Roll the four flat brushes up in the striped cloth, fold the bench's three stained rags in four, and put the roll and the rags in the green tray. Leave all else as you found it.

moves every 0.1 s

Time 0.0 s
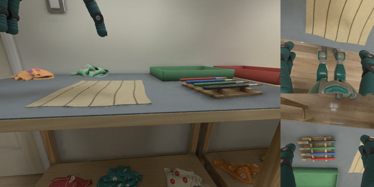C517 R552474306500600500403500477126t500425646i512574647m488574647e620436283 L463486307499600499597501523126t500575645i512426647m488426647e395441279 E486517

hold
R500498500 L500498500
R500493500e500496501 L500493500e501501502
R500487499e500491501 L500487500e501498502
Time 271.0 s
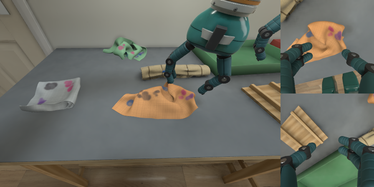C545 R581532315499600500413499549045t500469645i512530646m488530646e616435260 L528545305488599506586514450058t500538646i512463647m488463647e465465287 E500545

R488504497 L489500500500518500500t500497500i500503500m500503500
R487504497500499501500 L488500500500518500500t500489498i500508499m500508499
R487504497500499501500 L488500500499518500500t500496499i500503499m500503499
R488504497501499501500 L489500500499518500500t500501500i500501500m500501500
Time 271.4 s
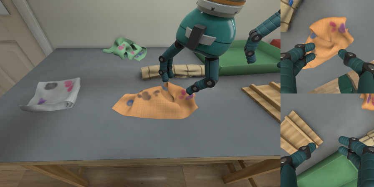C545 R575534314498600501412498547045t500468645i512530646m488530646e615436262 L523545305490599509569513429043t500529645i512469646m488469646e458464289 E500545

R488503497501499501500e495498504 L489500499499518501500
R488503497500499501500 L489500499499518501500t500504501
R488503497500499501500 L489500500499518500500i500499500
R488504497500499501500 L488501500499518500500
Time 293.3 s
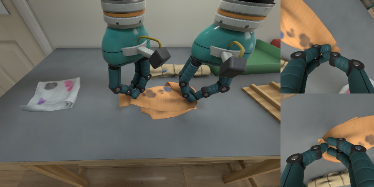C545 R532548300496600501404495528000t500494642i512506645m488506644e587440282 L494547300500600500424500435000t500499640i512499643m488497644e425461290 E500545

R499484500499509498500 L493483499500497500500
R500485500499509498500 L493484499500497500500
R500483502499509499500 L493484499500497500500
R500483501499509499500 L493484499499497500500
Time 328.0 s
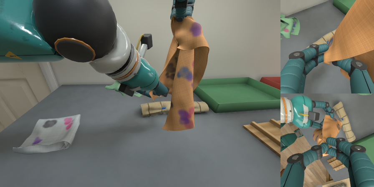C530 R518494315501600499534500594000t500494642i512506645m488506645e571413268 L509538320543568559581500441000t500506643i512495645m488493645e409497277 E500530

R500502498500489500500 L487498497498510501500
R501503498500489501500 L487497498498510502500
R502502498500489501500 L488497498498510502500
R502502498500490500500 L488497497498510501500m500514494
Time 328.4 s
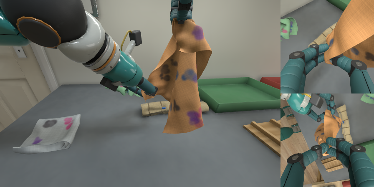C530 R518495314500600500518500598000t500494642i512506645m488506645e573414269 L503537318550571550571500430000t500505643i512495645m488493645e401489275 E500530

R501502498500490500500 L488497497498510502500
R500502498500489500500 L487495497498510503500
R501501497500488500500e503500499 L487492497497511504500t500486492
R502501497500488500500 L487491497497512505500
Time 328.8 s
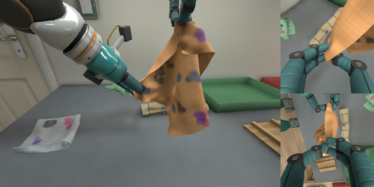C530 R519496313500600500501500600000t500494642i512506645m488506645e575415269 L498535317554574540559500419000t500506643i512495645m488493645e395480274 E500530

R502501497500489500500t500514493 L487490498497512505500
R501502497500489500500 L487491497497511506500
R501502497500489500500 L487490497497511506500
R502501497500489500500 L487490497497511505500
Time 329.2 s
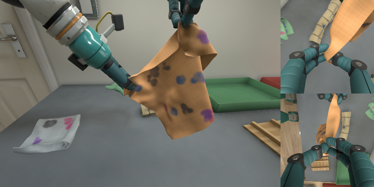C530 R519496312500600500484500599000t500495643i512506645m488506645e577416269 L492531315553580527545501410000t500506643i512495645m488493645e392469273 E500530

R502501497500489500500i500487494m500487494 L488490497497511505500
R501502497500489500500 L489488496497510506500
R501503497500490500500e502500499 L491486495497509508500
R502504497500491500500 L492486495498509509500
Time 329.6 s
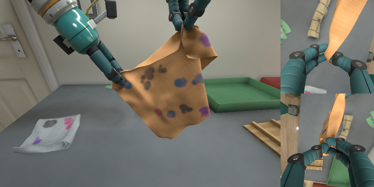C530 R520497311500600500468500595000t500494643i512505645m488506645e578417269 L487526313549586516531500405000t500506643i512496645m488493645e391463272 E500530

R502503497500491500500 L493486495498509509500
R502504496500491500500 L492487495498508509500
R501503496500491500500 L492486496498508509500
R501503497500491500500 L492486495498508509500
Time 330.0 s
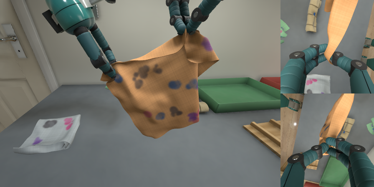C530 R521499309500600500455500589000t500494643i512505645m488506645e580418269 L483520311539592508518501402000t500506643i512496645m488493645e394458273 E500530

R502503497500491500500 L492486494498508508500
R502504497500491500500 L492486495498508508500
R502504496500491500500 L493486495498508509500
R501503495500492500500 L495486494499509510500e512483505
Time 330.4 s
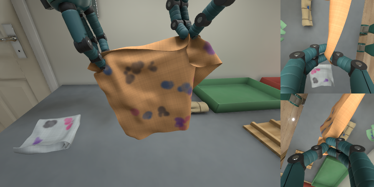C530 R522501308500600500443500582000t500494643i512505645m488506645e582419269 L479514308527596501505500400000t500506643i512496644m488493645e396453274 E500530

R501503495500492500500e502499499 L497485494500509511500
R501504494500492500500 L498485493501509512500
R501503494500493500500 L499484493501509512500
R502504494500493500500 L499485493501509512500
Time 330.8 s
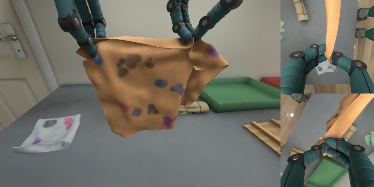C530 R522502305500600500434500575000t500495643i512505645m488506645e583419269 L478507306510599500491501400000t500506643i512496644m488494645e403445277 E500530

R502503495500493500500 L499486494501508511500
R501502497500495500500t500514492 L499492496500505507500
hold
L499500500
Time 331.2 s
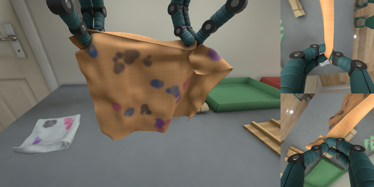C530 R522503304500600500429500570000t500495643i512505645m488506645e584419269 L477504304500600500483500401000t500506643i512496645m488494645e407442278 E500530

hold
hold
E500495
E500486
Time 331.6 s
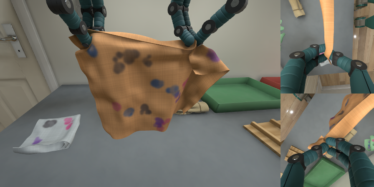C530 R522503304500600500429500570000t500495643i512505645m488506645e584419269 L477504304500600500483500401000t500506643i512496645m488494645e407442278 E500530

E500481
hold
hold
hold
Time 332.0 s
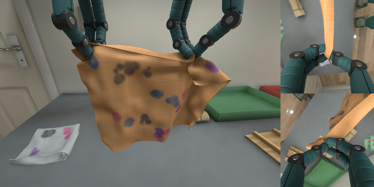C526 R522504303500600500429500570000t500495643i512505645m488506645e584421269 L477505303500600500483500401000t500506643i512496645m488494645e407443277 E500526

hold
hold
hold
hold
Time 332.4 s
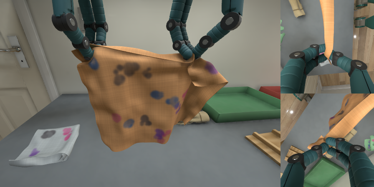C526 R522504303500600500429500570000t500495643i512505645m488506645e584421269 L477505303500600500484500401000t500506643i512496645m488494645e407443277 E500526

hold
hold
R500505501498506503500 L501497501
R499509502496512506500 L503494502
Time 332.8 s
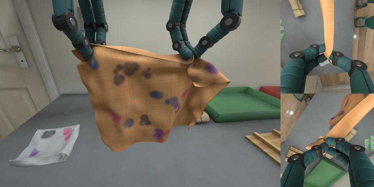C526 R522505303498600499431499573000t500495643i512505645m488506645e585422269 L477505304500600500484500401000t500506643i512496645m488494645e407443277 E500526

R500512502496513508500 L505493503
R500511502496513508500 L505493503
R499511502496513508500e508507500 L504492503
R498511502496513508500 L504492503
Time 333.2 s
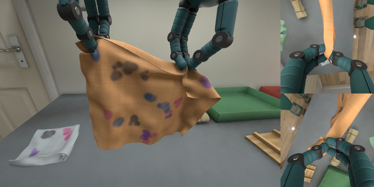C526 R522510304486599494447497585000t500495643i512505645m488506645e589426270 L479502305500600500484500401000t500506643i512496644m488494645e409442278 E500526

R498511502496513508500 L504493502
R499513502496513507500 L504495503
R499511502496513507500 L504493503
R499511501496513508500 L504492502
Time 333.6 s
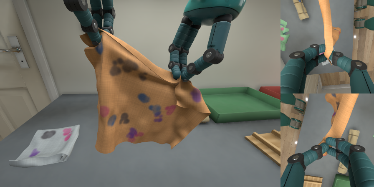C526 R521515305474596492466498594000t500495643i512505645m488506645e593430270 L481499306500600500484500401000t500506643i512496645m488494645e411441278 E500526

R500512501496514508500 L504492503
R499512501496513507500 L504492503
R496512501498510507500 L503493503i500512494
R493512501499508508500 L502494503t500485492
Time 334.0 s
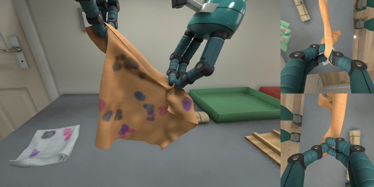C526 R519520306461592494484499599000t500495643i512505645m488506645e597435270 L483496307500600500483500401000t500506643i512495645m488494645e414440279 E500526

R492512501499507508500 L502494502
R491512500499507508500 L502494502
R491512500500507508500 L502493503
R491512501500507508500e502508502 L503493503
